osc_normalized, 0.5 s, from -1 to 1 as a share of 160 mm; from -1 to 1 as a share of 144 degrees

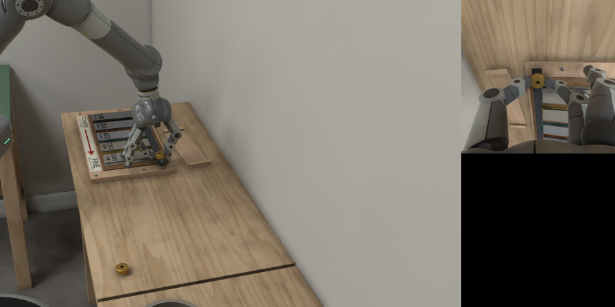R 556 241 67, 14 4 -99, -94 -30 -14, 23, tips 0 -25 175, 30 94 176, 0 21 178, -30 101 174. Base. Camera 870 -1307 911, -6 88 -47, 100 9 4

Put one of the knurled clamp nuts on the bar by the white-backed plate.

[0.017, 0.008, -0.031, 0.000, 0.000, 0.000, 0.89, 0.000, 0.000, 0.000, 0.000, 0.000, 0.000, 0.000, 0.000, 0.000, 0.000, 0.000, 0.000, 0.000, 0.000, 0.000]
